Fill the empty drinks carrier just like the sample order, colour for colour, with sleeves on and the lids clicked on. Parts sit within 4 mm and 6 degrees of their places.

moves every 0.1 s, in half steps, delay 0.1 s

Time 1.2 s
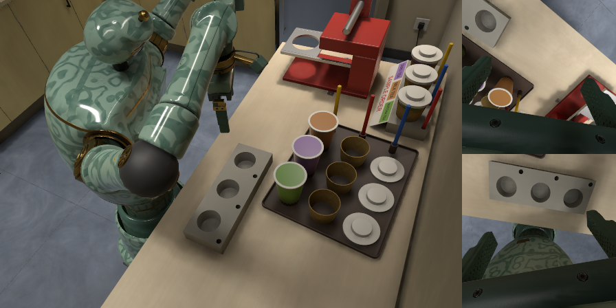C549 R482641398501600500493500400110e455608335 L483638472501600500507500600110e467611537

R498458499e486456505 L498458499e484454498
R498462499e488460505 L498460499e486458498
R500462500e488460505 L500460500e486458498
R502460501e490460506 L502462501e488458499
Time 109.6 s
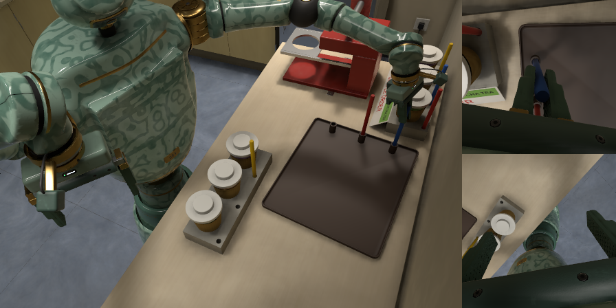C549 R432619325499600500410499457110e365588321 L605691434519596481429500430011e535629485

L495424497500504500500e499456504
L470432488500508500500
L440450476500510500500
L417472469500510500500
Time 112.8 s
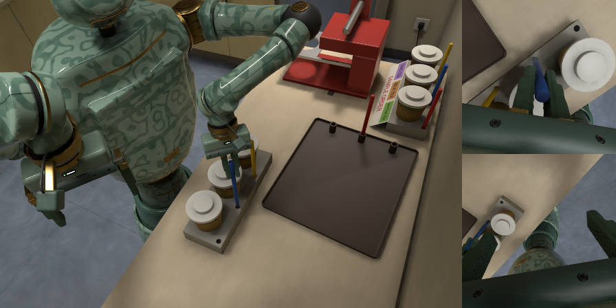C549 R432619325499600500410499457110e365588321 L482682384507596475403500475011e529618447

L499506504
L499508504
L499508502
L499508502e500500500
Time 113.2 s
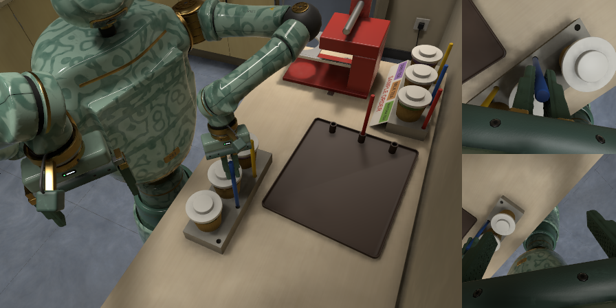C549 R432619325499600500410499457110e365588321 L482683384507596475403500475011e529619447

L499510502
L498512501
L498512499
L500506500
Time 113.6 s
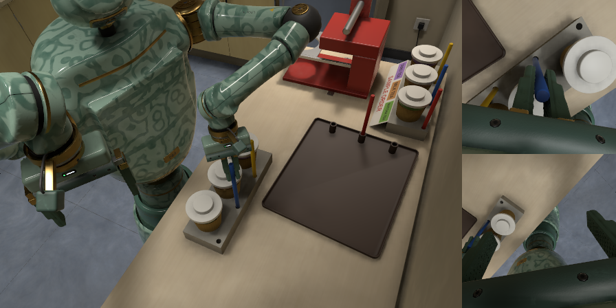C549 R432619325499600500410499457110e365588321 L482686384507597475403500475011e529620447

hold
hold
hold
L500514500
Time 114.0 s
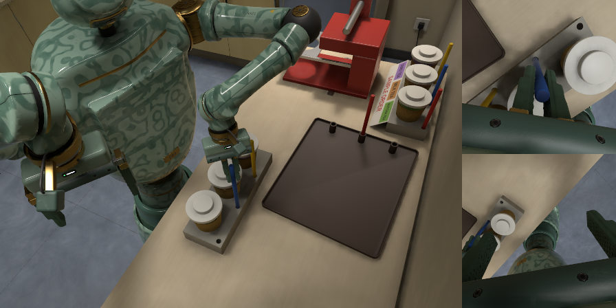C549 R432619325499600500410499457110e365588321 L482686384507596475403500475011e529620447

L500528500
L498532501
L498528501
L499520502
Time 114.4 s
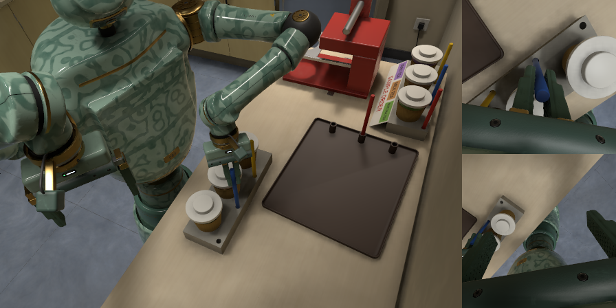C549 R432619325499600500410499457110e365588321 L482691384507597475403500475011e529623446

L499510502500500500510
L499504502500500500503
L500500500500500500519
L500500500
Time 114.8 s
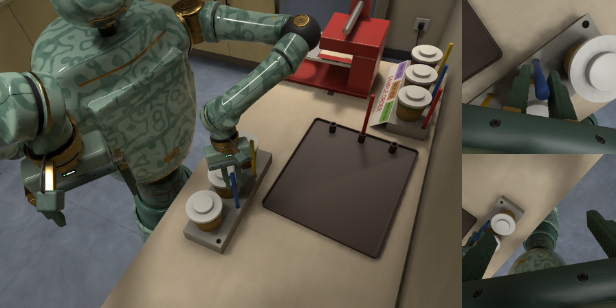C549 R432619325499600500410499457110e365588321 L482694384507596475403500475014e529625446

hold
hold
hold
hold
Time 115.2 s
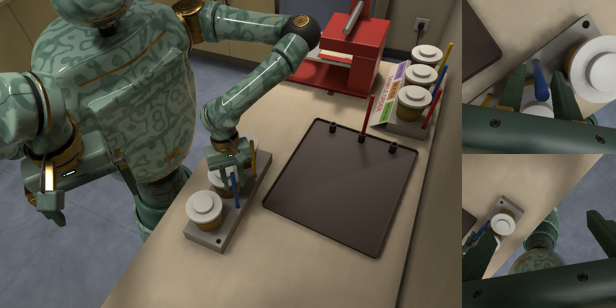C549 R432619325499600500410499457110e365588321 L482694384507596475403500475030e529625446

L499478502
L500454500
L500432500500502500500
L503418503500502500512
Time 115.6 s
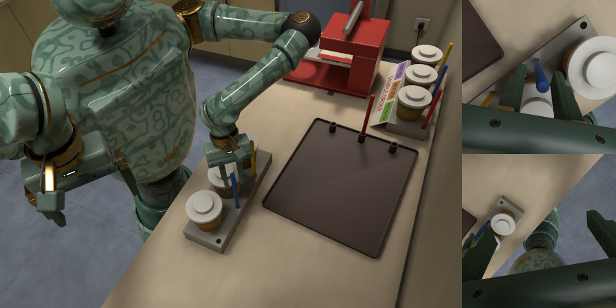C549 R432619325499600500410499457110e365588321 L482688384507596475403500475030e529620447

L523414514502504501500
L548420528502504501500
L572452542502504501500
L589482555502504501500
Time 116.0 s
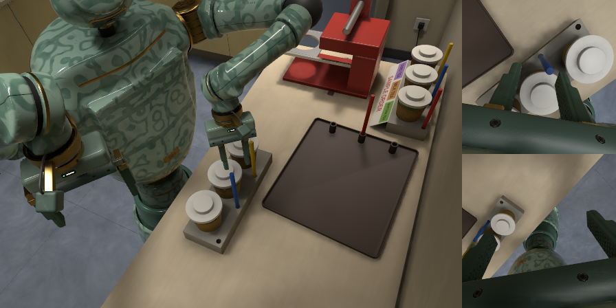C549 R431619325499600500410500457110e365588321 L487672387506597475403500477042e531612455

L594502559502506501500
L595506557502504499500
L595508557502504499500
L596508559502504499500
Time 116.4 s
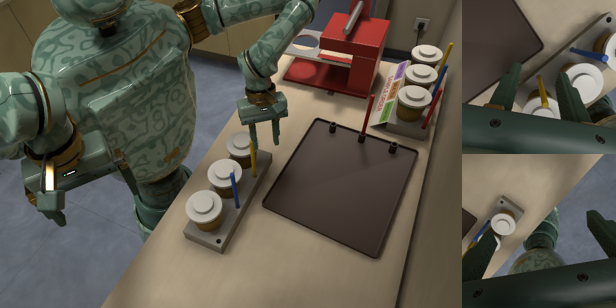C549 R432619325499600500410499457110e365588321 L506670399504597476402500481042e534614477

L596508559502504499500
L596506559504504499500e489506572
L595506557e487504563
L595506557502502499500
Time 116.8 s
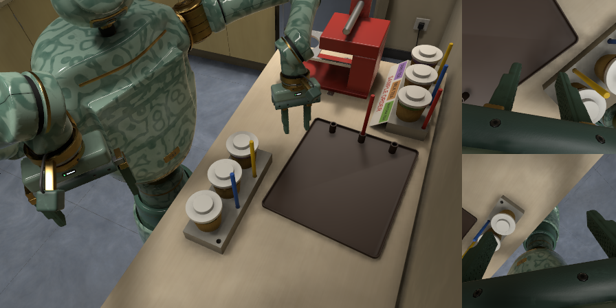C549 R432619325499600500410500457110e365588321 L529672414503597477401500484042e532617499

L594508559502504499500
L594506559502504499500
L596506559502504499500
L596506559502504499500
